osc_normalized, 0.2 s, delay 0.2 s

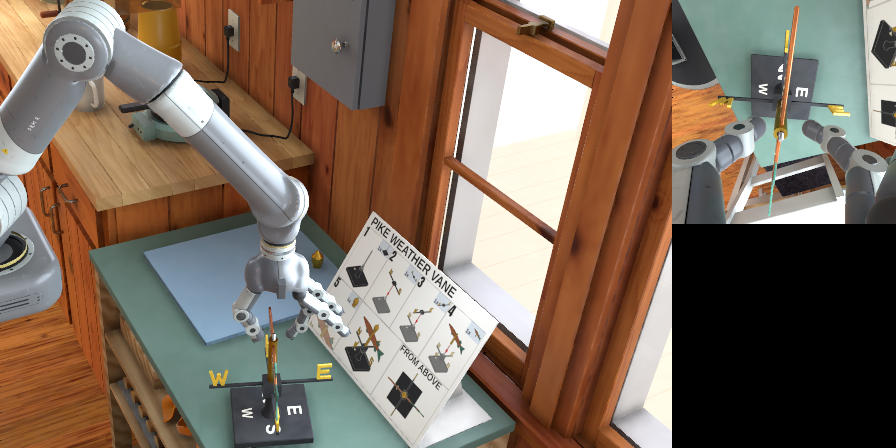R 481 -302 964, 0 0 -100, 94 -34 0, 40, tips 0 -32 176, 30 124 157, 0 31 178, -30 124 157. Base. Camera -104 -1378 1979, 46 71 -54, 86 -51 7

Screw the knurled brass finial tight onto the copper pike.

[0.123, 0.241, -0.005, -0.001, -0.002, 0.207, 0.42, 0.000, 0.000, 0.000, 0.000, 0.000, 0.000, 0.000, 0.000, 0.000, 0.000, 0.000, 0.000, 0.000, 0.000, 0.000]
